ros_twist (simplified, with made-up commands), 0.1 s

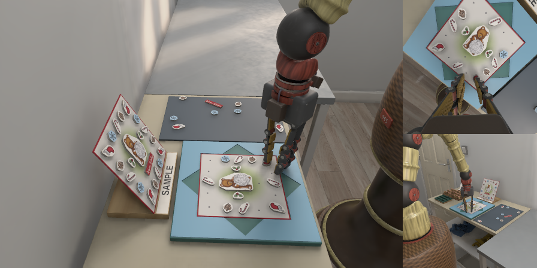R 528 214 39, 0 0 -100, 73 -68 0, 27. Camera 655 710 495, 6 -78 -63, -100 -8 0

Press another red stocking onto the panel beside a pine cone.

twist: {linear: {x: 0.000, y: 0.000, z: 0.000}, angular: {x: 0.00, y: 0.00, z: 0.00}}
gripper: {position: 0.028}
